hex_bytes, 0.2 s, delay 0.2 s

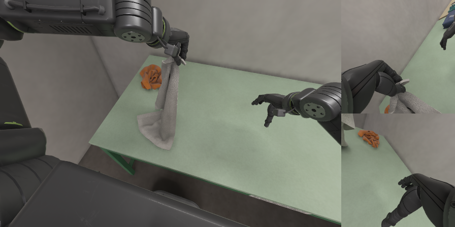R 337 412 296, 0 100 0, -6 0 100, 81, tips 13 -11 103, 18 89 104, 3 90 105, -10 90 102, -23 85 87. L 31 244 379, 16 97 18, -64 24 -73, 2, tips 13 -28 106, 18 -43 106, 4 -43 106, -11 -40 104, -23 -40 92. Base. Head 17 54. Camera 1435, 0 81 58, 100 0 0

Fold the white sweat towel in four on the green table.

8008008008008008000008008008008008008008008008008008008008008008007FF7FB7FB800800800FFF800800800800800800800800800800800800800800800800800800800800
